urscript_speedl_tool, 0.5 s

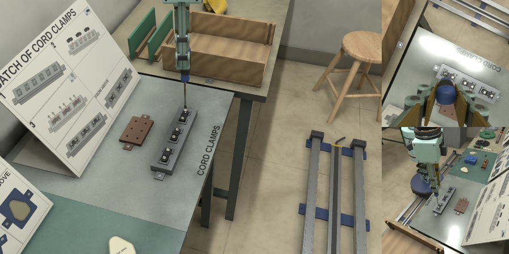R -19 505 742, 0 100 0, 1 0 -100, 32. Camera 726, 0 71 70, 100 0 0

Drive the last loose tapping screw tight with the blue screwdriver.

speedl(in_tool([0.003, 0.007, 0.000, -0.01, 0.00, -1.54]), a=5)
rq_move(255)
